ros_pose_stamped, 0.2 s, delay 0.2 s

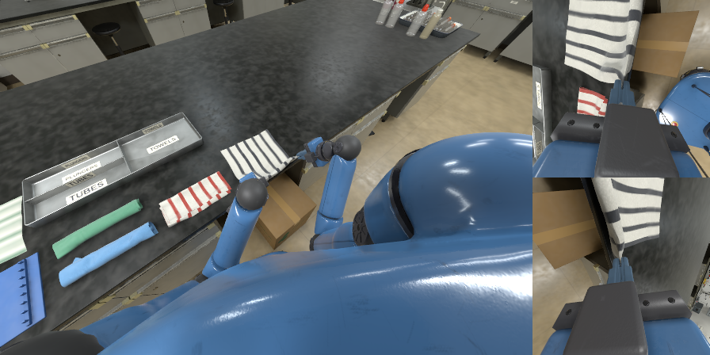R 461 -321 878, 61 21 -77, 73 22 64, 2. L 397 -100 879, 53 -18 -83, -84 -25 -49, 2. Base. Head -21 59. Camera 93 -25 1451, 48 -19 -86, -36 -93 0
right_pose: {position: {x: 0.4609, y: -0.3211, z: 0.8783}, orientation: {x: 0.557, y: 0.757, z: 0.283, w: 0.192}}
right_gripper: {position: 0.0024}
left_pose: {position: {x: 0.3966, y: -0.1000, z: 0.8791}, orientation: {x: -0.740, y: 0.605, z: -0.275, w: 0.104}}
left_gripper: {position: 0.0025}
base: {forward: 0.0000, left: 0.0000, turn_left: 0.000}
head: {pan: -0.372, tilt: 1.030}

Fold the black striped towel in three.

right_pose: {position: {x: 0.4604, y: -0.3210, z: 0.8777}, orientation: {x: 0.558, y: 0.756, z: 0.282, w: 0.192}}
right_gripper: {position: 0.0015}
left_pose: {position: {x: 0.3972, y: -0.1003, z: 0.8781}, orientation: {x: -0.740, y: 0.606, z: -0.274, w: 0.103}}
left_gripper: {position: 0.0004}
base: {forward: 0.0000, left: 0.0001, turn_left: 0.000}
